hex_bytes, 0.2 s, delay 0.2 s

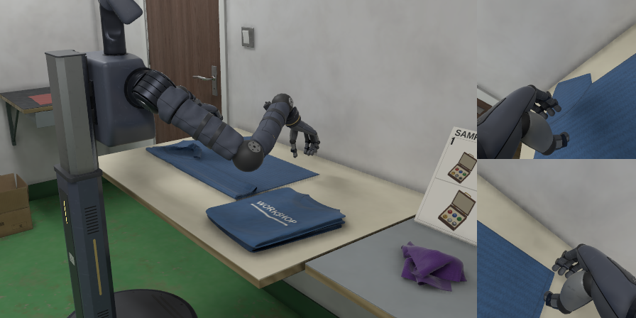R 216 598 1817, 0 100 -1, 81 1 58, 38, tips 15 20 124, 20 73 126, 4 73 126, -12 74 121, -28 76 109. L -116 600 2171, 20 97 14, -79 24 -57, 38, tips 15 -20 124, 21 -74 126, 4 -74 125, -12 -74 121, -28 -75 109. Base. Camera 1489, -1 32 95, 100 2 0

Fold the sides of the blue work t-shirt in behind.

8008008008008008009A68008008008008008008008008008008008008008008008018387F6800800800999800800800800800800800800800800800800800800800845800800
